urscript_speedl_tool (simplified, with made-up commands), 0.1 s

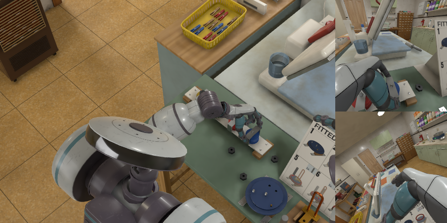R 428 1161 800, -27 47 84, 96 2 29, 119, tips 21 -14 152, 30 130 154, 6 130 155. L 239 1673 1075, 35 86 -37, -72 0 -69, 45, tips 22 -12 154, 21 -100 155, 9 -56 79. Camera 2547, -5 81 58, 100 6 0

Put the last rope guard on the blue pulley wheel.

right: speedl(in_tool([0.000, 0.000, 0.000, 0.00, 0.00, 0.00]), a=5)
right: rq_move(0)
right: set_thumb([0.000, 0.000, 0.000])
right: set_index([0.000, 0.000, 0.000])
right: set_middle([0.000, 0.000, 0.000])
left: speedl(in_tool([-0.007, -0.009, 0.017, -0.03, 0.01, -0.05]), a=5)
left: rq_move(190)
left: set_thumb([0.000, 0.000, 0.000])
left: set_index([0.000, 0.000, 0.000])
left: set_middle([0.000, 0.000, 0.000])
